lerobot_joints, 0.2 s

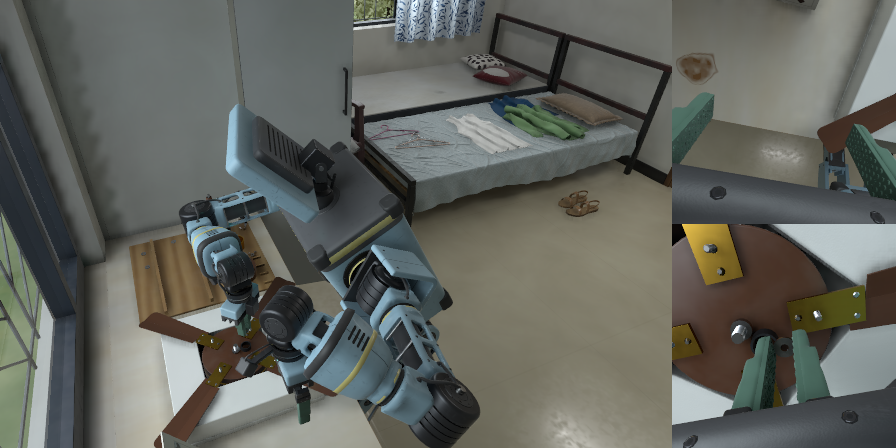R joints 111 6 -83 110 85 -99 -32, 358 39 126, 0 -2 -100, -70 -71 1, 16. L joints 146 83 -83 124 -66 116 -133, 334 400 306, -1 0 -100, 0 -100 0, 110. Torso joints 392. Base. Camera 479 947 1089, -32 -75 -58, -92 39 0
{"right_j1.pos": 110.6, "right_j2.pos": 6.5, "right_j3.pos": -83.2, "right_j4.pos": 110.4, "right_j5.pos": 85.4, "right_j6.pos": -99.2, "right_j7.pos": -32.4, "right_grip.pos": 15, "left_j1.pos": 145.6, "left_j2.pos": 82.8, "left_j3.pos": -83.2, "left_j4.pos": 123.7, "left_j5.pos": -66.1, "left_j6.pos": 115.9, "left_j7.pos": -133.3, "left_grip.pos": 100, "t1.pos": 392.1, "forward.pos": 0.0, "left.pos": 0.0, "turn_left.pos": 0.0}

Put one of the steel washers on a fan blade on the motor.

{"right_j1.pos": 111.1, "right_j2.pos": -2.5, "right_j3.pos": -84.6, "right_j4.pos": 103.9, "right_j5.pos": 84.8, "right_j6.pos": -98.1, "right_j7.pos": -29.5, "right_grip.pos": 6, "left_j1.pos": 145.4, "left_j2.pos": 82.9, "left_j3.pos": -83.4, "left_j4.pos": 123.9, "left_j5.pos": -66.3, "left_j6.pos": 115.6, "left_j7.pos": -133.3, "left_grip.pos": 100, "t1.pos": 393.8, "forward.pos": -0.1, "left.pos": 0.0, "turn_left.pos": 0.0}
